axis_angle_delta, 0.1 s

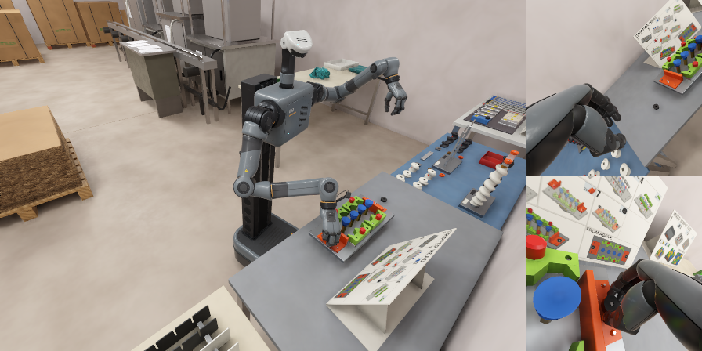R 509 -290 86, 1 0 -100, 65 -76 0, 21, tips 15 25 123, 25 64 125, 6 60 124, -13 40 59. L 449 379 410, 0 0 -100, -91 42 0, 22, tips 17 -27 124, 25 -66 125, 6 -66 124, -13 -40 67. Base. Camera 681 -970 898, -49 63 -61, 78 63 2

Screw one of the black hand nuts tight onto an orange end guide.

right position: 0.0 0.1 -0.1; rotation: 0.23 0.47 0.86 0.2; gripper: 0.6; thumb: 0.5 2.2 -0.7; index: -0.1 -1.5 -0.5; middle: 0.0 -0.8 -0.4; ring: 0.0 0.0 -0.1
left position: -0.1 0.0 0.0; gripper: 2.2; thumb: 0.0 0.0 0.0; index: 0.0 0.0 0.0; middle: 0.0 0.0 0.0; ring: 0.0 0.0 0.0
base: 0.0 0.0 0.0
